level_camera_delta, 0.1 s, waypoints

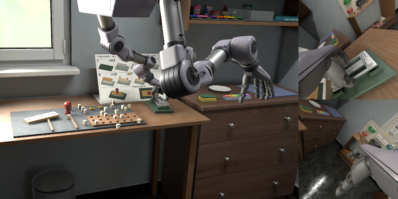R 400 341 1218, 0 100 0, 78 0 62, 96, tips 15 -12 123, 26 105 124, 5 106 125, -16 106 122, -40 102 103. L 98 567 1864, 10 99 -2, -97 10 -24, 52, tips 15 -11 125, 23 -78 125, 5 -79 125, -12 -43 56, -28 -40 51. Base. Camera 1413, 2 29 96, 100 -6 0

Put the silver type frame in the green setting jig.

R500500500 L499501504500500500485t503474496i498519496m500508498r500501500l500500500 B500500500
